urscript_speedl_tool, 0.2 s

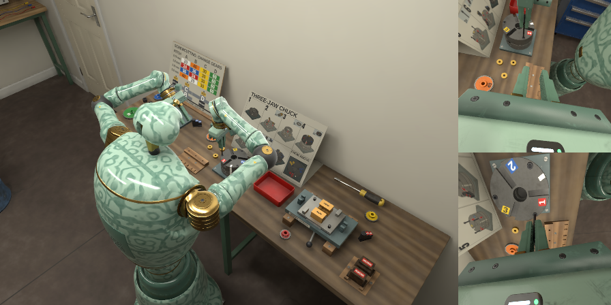R -68 1056 1107, 0 100 1, -59 1 -81, 5. L -232 981 1196, 51 70 -50, -70 0 -72, 22. Base. Camera 1212, -2 71 71, 100 3 0

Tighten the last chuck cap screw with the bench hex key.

speedl(in_tool([-0.001, -0.002, -0.004, -0.02, 0.00, -2.10]), a=5) # right
rq_move(254) # right
speedl(in_tool([0.000, 0.000, 0.000, 0.00, 0.00, 0.00]), a=5) # left
rq_move(205) # left
set_base([0.000, 0.000, 0.00])
